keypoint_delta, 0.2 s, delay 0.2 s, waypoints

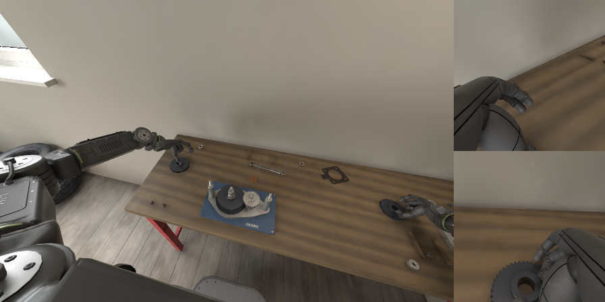R 643 577 261, -38 85 36, 68 0 73, 30, tips 13 10 91, 13 70 92, 5 37 62, -8 34 55, -18 33 50. L -185 530 475, 46 86 -23, -44 0 -90, 65, tips 12 -1 105, 20 -78 105, 5 -78 105, -9 -34 56, -18 -33 50. Base. Camera 1426, 0 72 69, 100 0 0

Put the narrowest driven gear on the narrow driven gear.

R502501500499499499498499500t500499500i500499500m500500500r500500500l500500499 L497513500501500496503499505i500500500m500500500r500500500l501500499 B500500500
